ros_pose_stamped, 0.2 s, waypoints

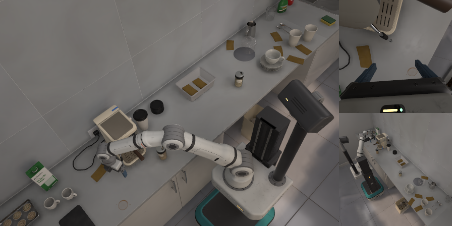R 534 -465 135, -1 0 -100, -36 93 1, 110. Base. Camera 647 333 1534, -33 -50 -80, -75 66 -11
pose: {position: {x: 0.5339, y: -0.4655, z: 0.1353}, orientation: {x: 0.181, y: -0.984, z: -0.003, w: 0.004}}
gripper: {position: 0.1100}
base: {forward: 0.0000, left: 0.0000, turn_left: 0.000}

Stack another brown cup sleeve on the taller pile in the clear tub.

pose: {position: {x: 0.5620, y: -0.5078, z: 0.0960}, orientation: {x: 0.189, y: -0.982, z: 0.000, w: 0.001}}
base: {forward: 0.0002, left: 0.0000, turn_left: 0.000}
